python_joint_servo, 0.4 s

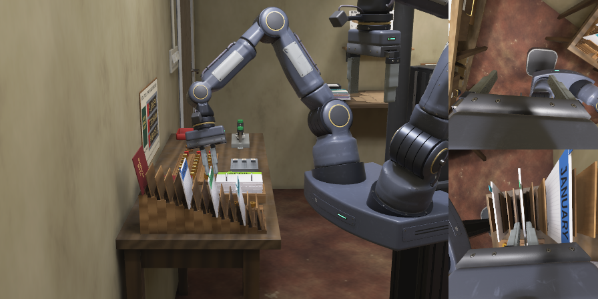R joints 3 27 -4 101 5 54 -74, 454 -194 154, -2 38 -92, 90 -39 -18, 13. L joints 19 -11 18 84 -17 105 -6, 303 327 443, 0 0 -100, 0 -100 0, 110. Torso joints 568. Base. Camera 981 1258 619, -35 -90 -25, -93 37 -1
right.servo_j([0.054, 0.464, -0.068, 1.762, 0.089, 0.939, -1.297])
right.gripper.move(0.013)
left.servo_j([0.331, -0.186, 0.315, 1.474, -0.302, 1.827, -0.101])
left.gripper.move(0.110)
torso.move(0.568)
base.move(0.000, 0.000, 0.000)

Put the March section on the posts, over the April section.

right.gripper.move(0.000)
